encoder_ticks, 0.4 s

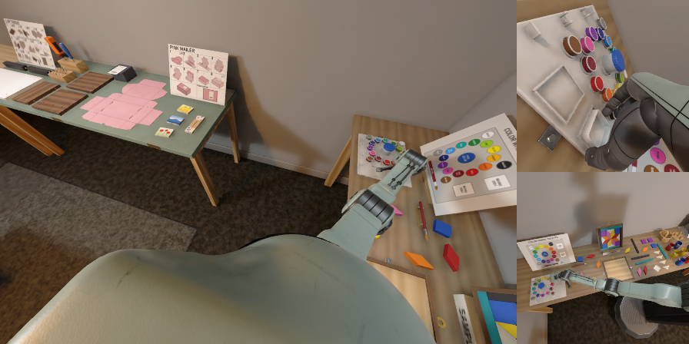R joints 20 53 35 -2 -42 -39, 862 -299 30, 9 -46 -88, 98 18 0, 40, tips 19 16 149, 19 96 150, 8 53 79, -13 50 71. Torso joints 576. Base. Camera 92 36 765, 49 29 -82, 51 -86 0
2274,2647,2442,2028,1570,1602,40,19,16,149,19,96,150,8,53,79,-13,50,71,576,0,0,2048

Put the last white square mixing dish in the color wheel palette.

2274,2640,2493,2034,1522,1599,40,19,15,149,19,97,150,8,52,89,-13,48,79,576,0,0,2048
